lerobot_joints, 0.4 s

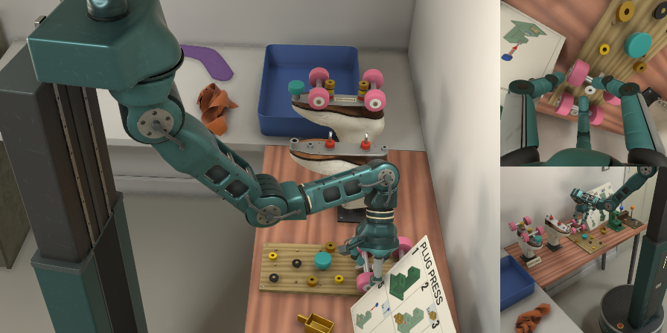R joints -28 30 68 -33 -106 -82, 496 178 93, -4 12 -99, -21 97 12, 43, tips 0 -42 153, 20 12 152, -20 12 153. Torso joints 751. Base. Camera 466 -884 1261, -18 75 -64, 98 22 -2
{"j1.pos": -28.2, "j2.pos": 30.0, "j3.pos": 68.4, "j4.pos": -32.9, "j5.pos": -106.2, "j6.pos": -81.7, "grip.pos": 29, "thumb_x.pos": 0.0, "thumb_y.pos": -42.2, "thumb_z.pos": 152.5, "index_x.pos": 20.4, "index_y.pos": 11.8, "index_z.pos": 152.0, "middle_x.pos": -20.2, "middle_y.pos": 11.6, "middle_z.pos": 152.7, "t1.pos": 750.9, "forward.pos": 0.0, "left.pos": 0.0, "turn_left.pos": 0.0}

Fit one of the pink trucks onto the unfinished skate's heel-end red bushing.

{"j1.pos": -28.1, "j2.pos": 30.0, "j3.pos": 67.2, "j4.pos": -32.6, "j5.pos": -105.2, "j6.pos": -81.0, "grip.pos": 30, "thumb_x.pos": 0.0, "thumb_y.pos": -43.9, "thumb_z.pos": 151.5, "index_x.pos": 20.7, "index_y.pos": 11.8, "index_z.pos": 152.1, "middle_x.pos": -20.1, "middle_y.pos": 11.6, "middle_z.pos": 152.7, "t1.pos": 750.8, "forward.pos": 0.0, "left.pos": 0.0, "turn_left.pos": 0.0}
